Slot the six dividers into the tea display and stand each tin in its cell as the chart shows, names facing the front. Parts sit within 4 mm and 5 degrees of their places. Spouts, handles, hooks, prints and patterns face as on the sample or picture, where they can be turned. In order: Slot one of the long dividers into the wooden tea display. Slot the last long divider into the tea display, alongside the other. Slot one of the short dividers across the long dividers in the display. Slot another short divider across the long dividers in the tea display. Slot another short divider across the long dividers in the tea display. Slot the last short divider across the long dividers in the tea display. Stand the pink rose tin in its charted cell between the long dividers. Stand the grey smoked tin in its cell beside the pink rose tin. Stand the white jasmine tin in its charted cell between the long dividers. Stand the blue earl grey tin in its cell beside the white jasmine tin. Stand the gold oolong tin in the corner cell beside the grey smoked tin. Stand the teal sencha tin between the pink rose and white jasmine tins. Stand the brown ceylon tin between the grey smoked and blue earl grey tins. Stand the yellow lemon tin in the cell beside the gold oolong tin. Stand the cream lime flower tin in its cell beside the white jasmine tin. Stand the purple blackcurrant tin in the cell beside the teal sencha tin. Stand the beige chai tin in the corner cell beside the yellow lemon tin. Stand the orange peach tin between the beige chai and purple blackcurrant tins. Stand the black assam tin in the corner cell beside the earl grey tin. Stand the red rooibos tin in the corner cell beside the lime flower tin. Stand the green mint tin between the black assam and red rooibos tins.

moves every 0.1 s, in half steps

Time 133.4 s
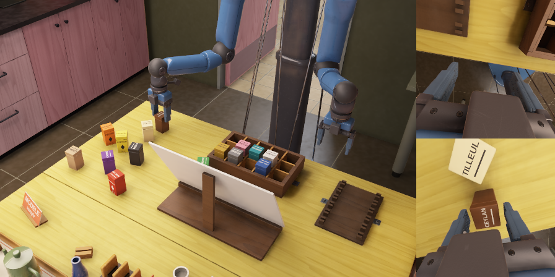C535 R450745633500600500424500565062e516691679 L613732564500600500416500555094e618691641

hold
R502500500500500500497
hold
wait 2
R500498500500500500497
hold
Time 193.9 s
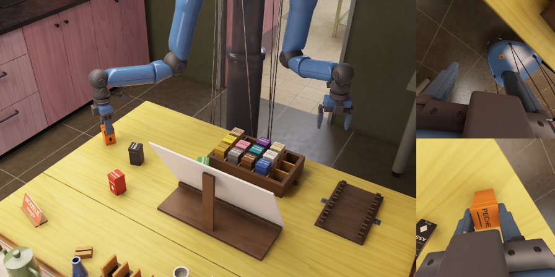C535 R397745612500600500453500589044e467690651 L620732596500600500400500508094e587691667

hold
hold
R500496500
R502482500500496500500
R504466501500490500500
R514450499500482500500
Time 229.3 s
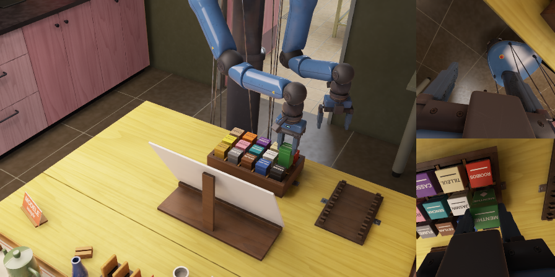C535 R569729555500600500584500445044e520673618 L620732596500600500400500508094e587691667

R498566500
R498556500
R500542500
R500528500500500500503
R500514502
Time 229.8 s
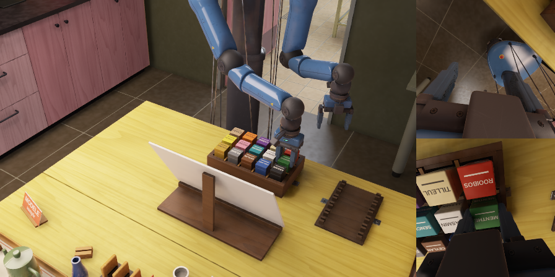C535 R569742554500600500584500445044e520672617 L620732596500600500400500508094e587691667

R500504502
R500502500
hold
hold
hold
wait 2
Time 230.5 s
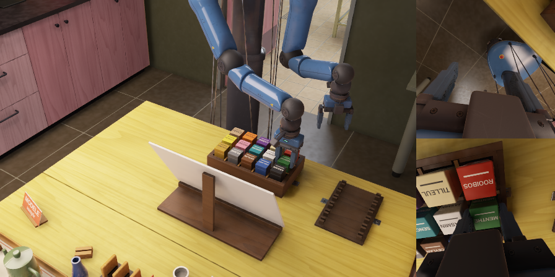C535 R569742554500600500584500445047e520672617 L620732596500600500400500508094e587691667

R500488502
R500474502
R500464500
R498456502500500500540
R489444506500500500540
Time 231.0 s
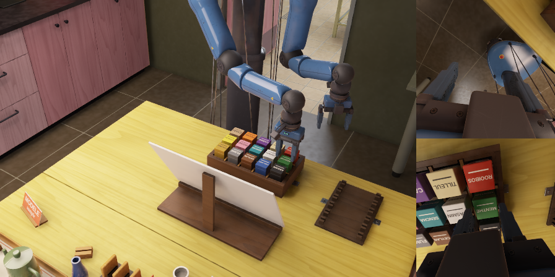C535 R568733555500600500584500445048e520673618 L620732596500600500400500508094e587691667

R477438516500502500540
R454440530500502500539
R431450544
R417462552
R413474555498502500500
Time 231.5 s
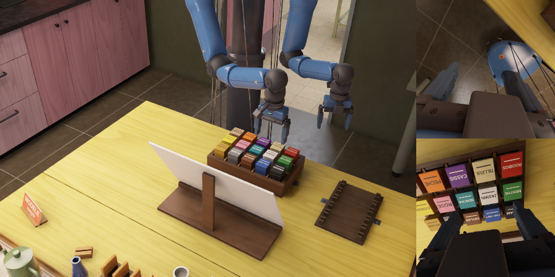C535 R552719565501600499583499444094e510682627 L620732596500600500400500508094e587691667

R411486555493502495500
R412492557489500494500
R410496557491500494500
R410500557492502497500
R410502557494502499500
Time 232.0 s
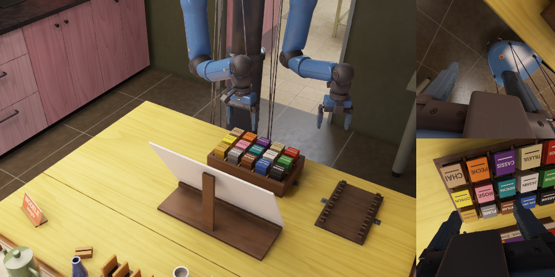C535 R528718581506599490582490444094e493691649 L620732596500600500400500508094e587691667

R413500555
R422500549500502502500
R434502541499502504500
R449502531
R465500522
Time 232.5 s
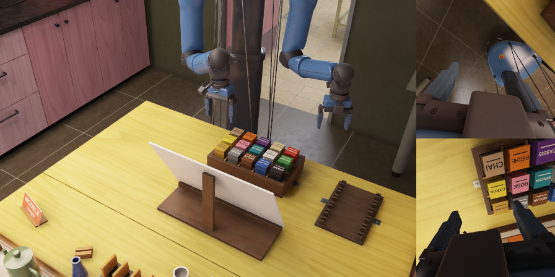C535 R511718593504599489582490443094e484692667 L620732596500600500400500508094e587691667

R482500511
hold
hold
hold
hold
R500500502
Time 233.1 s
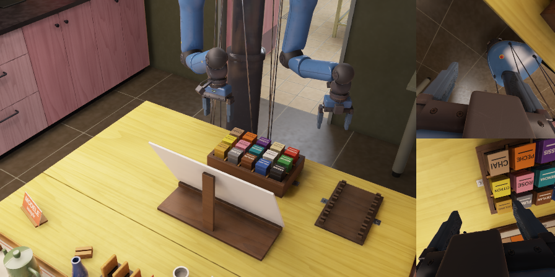C535 R509718593504599489582490443094e483692669 L620732596500600500400500508094e587691667

hold
hold
hold
hold
hold
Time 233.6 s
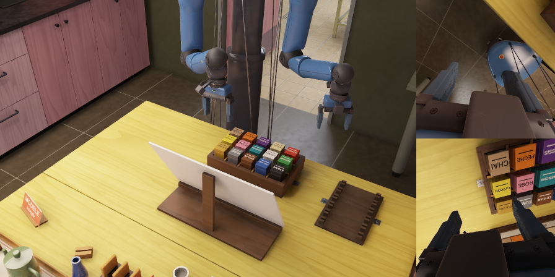C535 R509718593504599489582490443094e483692669 L620732596500600500400500508094e587691667

hold
hold
hold
hold
hold
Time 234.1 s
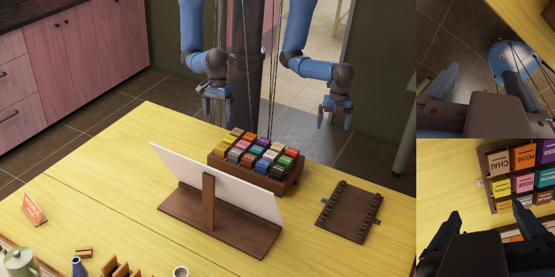C535 R509718593504599489582490443094e483692669 L620732596500600500400500508094e587691667

done
